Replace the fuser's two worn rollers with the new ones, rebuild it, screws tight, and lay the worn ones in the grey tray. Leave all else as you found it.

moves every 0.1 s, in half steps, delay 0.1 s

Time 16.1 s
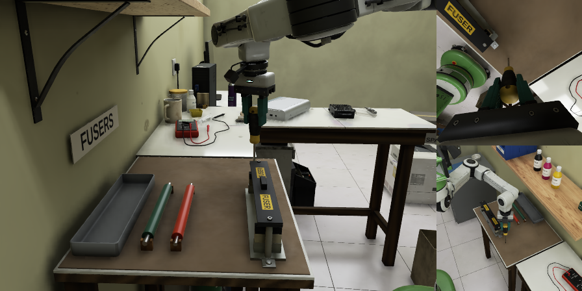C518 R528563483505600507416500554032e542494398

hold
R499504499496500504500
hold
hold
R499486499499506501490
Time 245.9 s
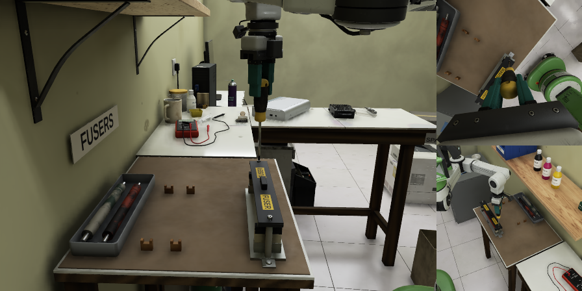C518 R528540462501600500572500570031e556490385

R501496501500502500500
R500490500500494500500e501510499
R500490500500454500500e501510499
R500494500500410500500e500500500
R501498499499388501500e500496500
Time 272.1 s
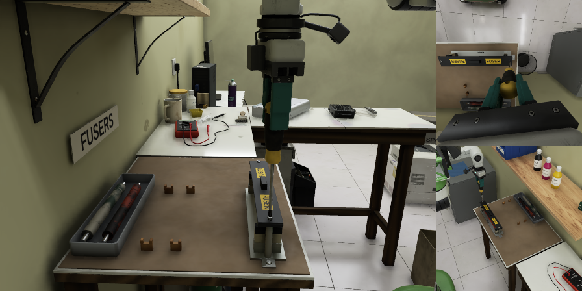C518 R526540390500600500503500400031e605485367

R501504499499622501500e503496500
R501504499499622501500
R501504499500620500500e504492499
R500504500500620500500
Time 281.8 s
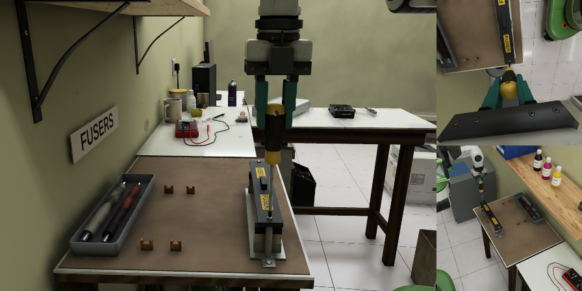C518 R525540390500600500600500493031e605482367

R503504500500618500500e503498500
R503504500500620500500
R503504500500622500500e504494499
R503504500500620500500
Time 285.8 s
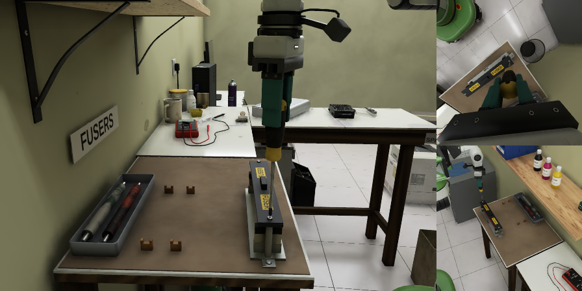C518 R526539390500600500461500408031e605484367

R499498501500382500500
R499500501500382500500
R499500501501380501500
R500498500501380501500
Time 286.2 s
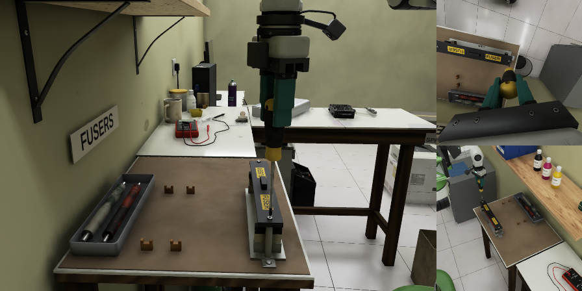C518 R526539390500600500544500410031e605488367

R500498500500382500500
R497500500500382500500e499412493
R499502499500388500500
R502504496500426500500
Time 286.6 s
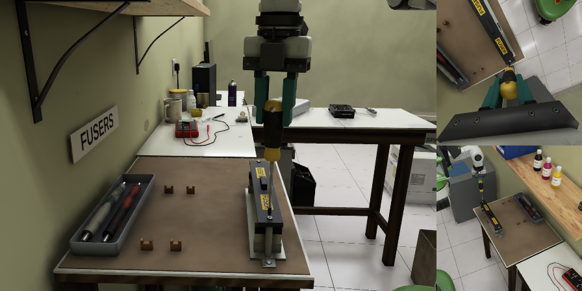C518 R525540390500600500596500474031e604485367

R500514500503480500500
R501510501500542500500
R501502501500590500500e504498499
R501502501500614500500
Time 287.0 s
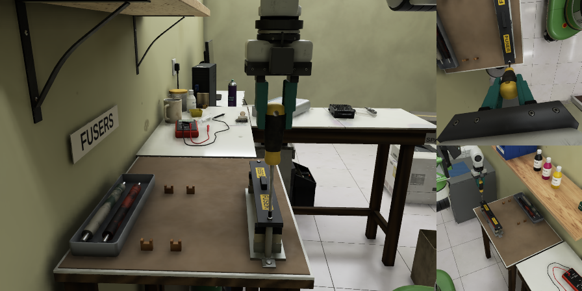C518 R526541390500600500600500494031e605481367

R503504500500620500500e500496500
R503502500500622500500
R503502500500622500500
R501502499500620500500
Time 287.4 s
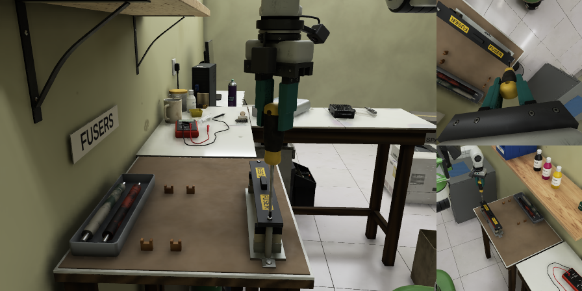C518 R526541390500600500563500422031e605480367

R501504499500620500500
R501502499500622500500
R501502499499622501500e503498500
R501502499499620501500
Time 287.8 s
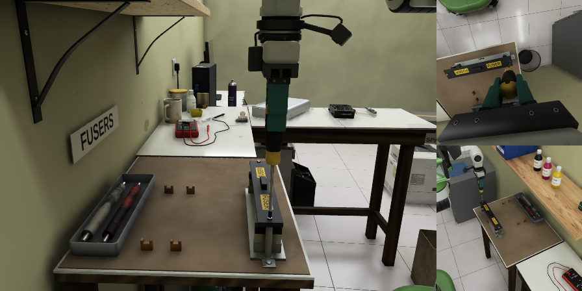C518 R526541390500600500482500402031e605482367

R501502499500620500500e500494500
R500502500500620500500
R500502500500620500500e500498500
R500502500500620500500
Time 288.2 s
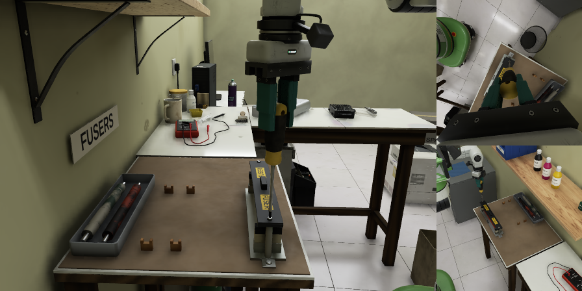C518 R526541390500600500414500449031e605481367

R499502499500620500500e500498500
R499502499500620500500
R499502499500618500500e501494499
R500502500500618500500
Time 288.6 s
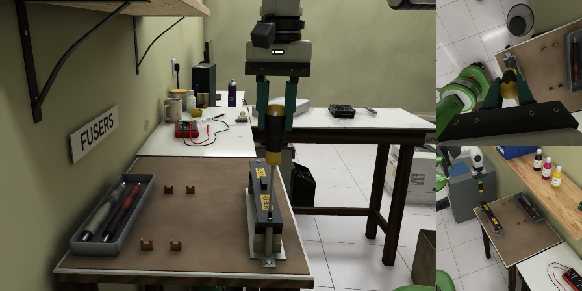C518 R526541389500600500405500533031e605481367

R500502500500618500500e500498500
R500502500500620500500
R500504500500612500500e500498500
R500502500500572500500
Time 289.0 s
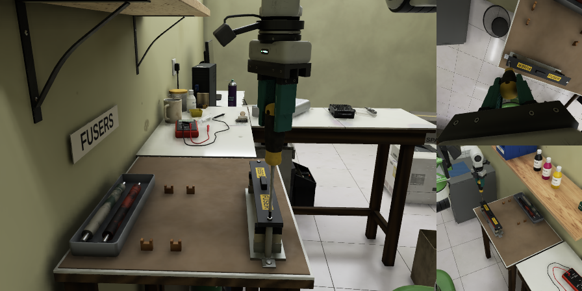C518 R526541389500600500463500593031e605481367

hold
hold
hold
R500494500
R500488500500492500500
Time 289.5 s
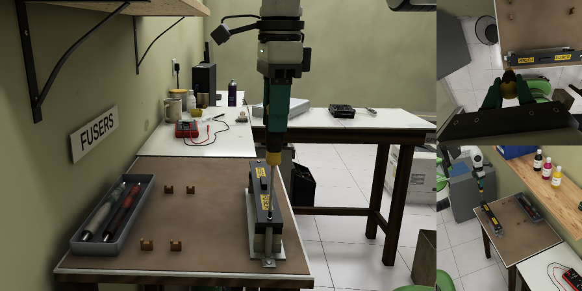C518 R526541389500600500494500600031e605480367

R500488500500452500500
R501494499500408500500e500496500
R503498500500386500500
R503498500500382500500e500498500
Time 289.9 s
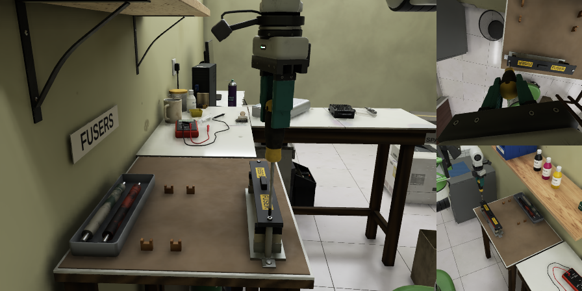C518 R526539389500600500462500592031e605480367

R501500501500382500500
R501498501500382500500e501498499
R501498501500382500500
R501498501500382500500e501496499
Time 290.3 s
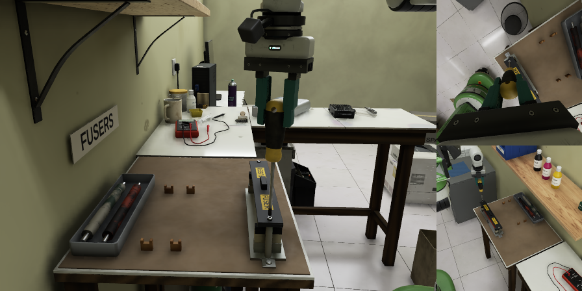C518 R526539390500600500405500532031e606480367

R501500501500380500500
R501500501500380500500e499496499
R500500503501382499500
R500498503501382499500e497500500
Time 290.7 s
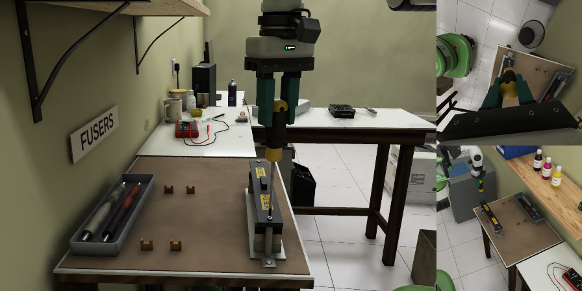C518 R526539390500600500414500449031e606480367

R499498501500380500500
R500498500500380500500e500498500
R499500501500382500500
R500500500500382500500e499496499
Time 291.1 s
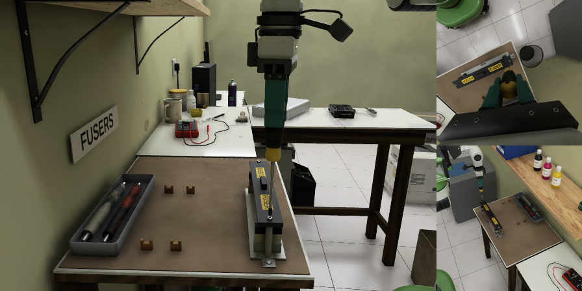C518 R526539390500600500482500402031e605480367

R499500501500382500500
R500498500500380500500
R499498501500380500500e501498499
R499498499500382500500
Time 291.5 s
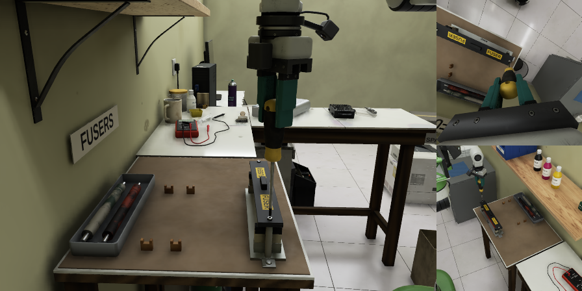C518 R526539390500600500562500422031e605480367

R499498499500382500500
R499502499500388500500e501500499
R500508500500428500500
R500512500500472500500
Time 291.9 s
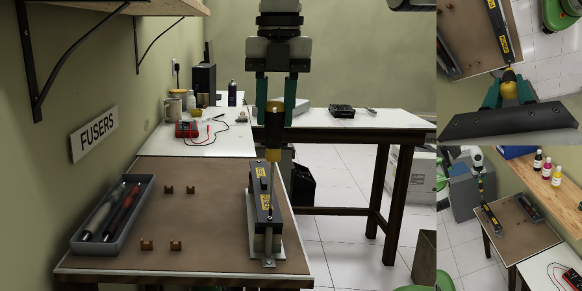C518 R526539390500600500600500494031e605480367

R501510501
hold
R500504500
hold
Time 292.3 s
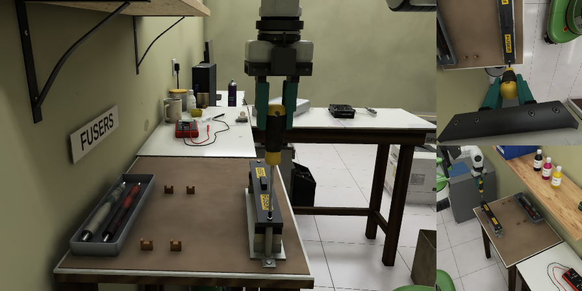C518 R526541390500600500600500507031e605481367

hold
R501504501500538500500
R501504501500576500500
R501504501500594500500e500500500
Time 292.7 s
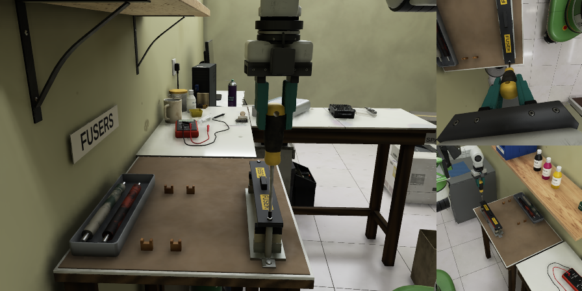C518 R525541390500600500600500498031e605481367

R501504501500594500500
R501504501500594500500e504494499
R503504500500596500500
R503504500500596500500
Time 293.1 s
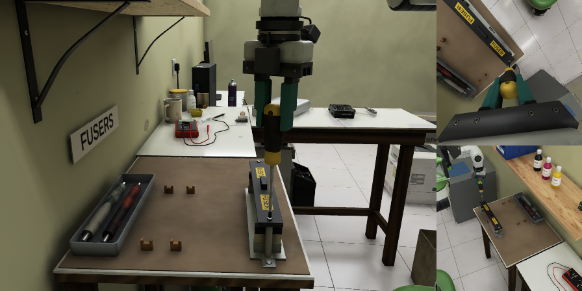C518 R526541390500600500578500437031e605480367

R503504500500596500500e500500500
R500504500500596500500
R500504500500596500500
R500504500500594500500e500502500
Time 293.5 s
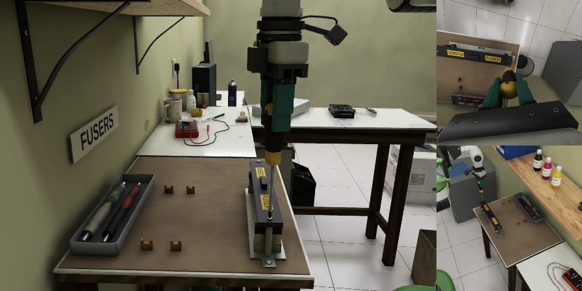C518 R526541390500600500521500402031e605480367

R501504499500594500500
R501504499500596500500e504496499
R501504499500596500500
R501504499500596500500
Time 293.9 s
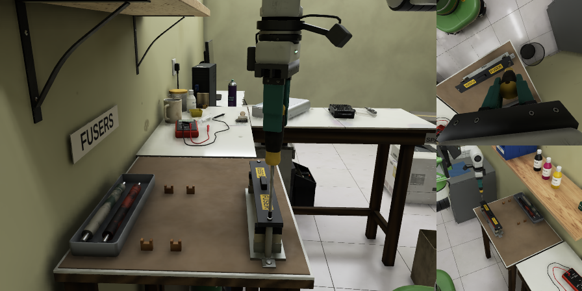C518 R526541390500600500455500410031e605480367

R500504500500596500500e504500499
R500504500500594500500
R500504500500594500500
R500504500500596500500e501498499
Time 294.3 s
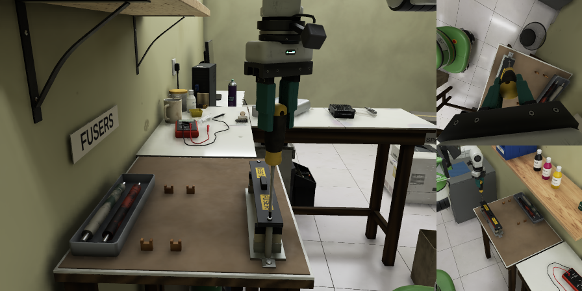C518 R526541390500600500410500457031e605480367

R501504499500598500500
R500504500500598500500
R500504500500592500500
R500498500500474500500e501500499
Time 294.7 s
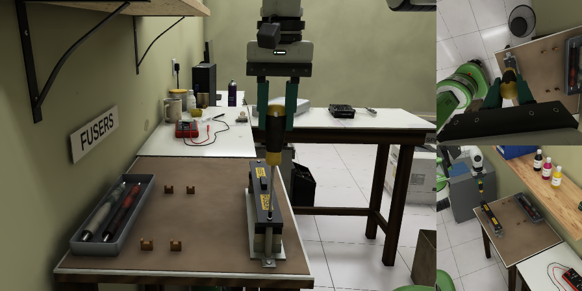C518 R526541389500600500403500523031e605480367

hold
hold
hold
R500498500500498500500
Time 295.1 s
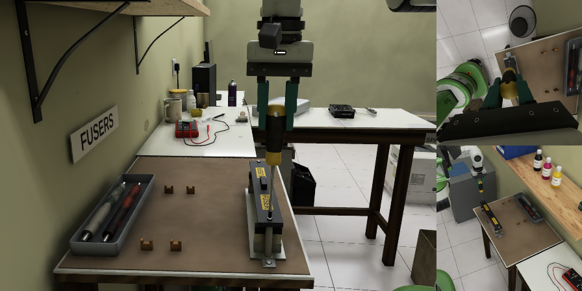C518 R526541389500600500401500512031e605480367

R500500500500500500500
R500502500500508500500
R500504500500524500500
R500504500500552500500e500502500
R500504500500560500500
